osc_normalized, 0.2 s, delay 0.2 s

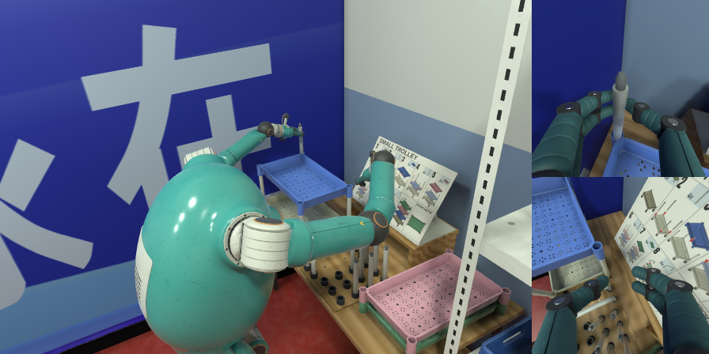R 638 155 923, 29 62 -73, 93 -37 5, 31, tips 0 -25 145, 12 24 147, -12 24 147. L 615 669 963, 87 30 -39, 33 -94 0, 10, tips 0 13 144, 12 -14 145, -12 -15 145. Base. Camera -152 -852 1660, 31 82 -48, 91 -40 -10

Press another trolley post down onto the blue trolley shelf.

[0.000, 0.000, 0.000, 0.000, 0.000, 0.000, 0.51, 0.000, 0.000, 0.000, 0.000, 0.000, 0.000, 0.000, 0.000, 0.000, 0.001, -0.002, 0.014, -0.006, -0.006, -0.003, 0.74, 0.000, 0.018, 0.002, 0.000, -0.019, 0.002, 0.000, -0.016, 0.002, 0.000, 0.000, 0.000]
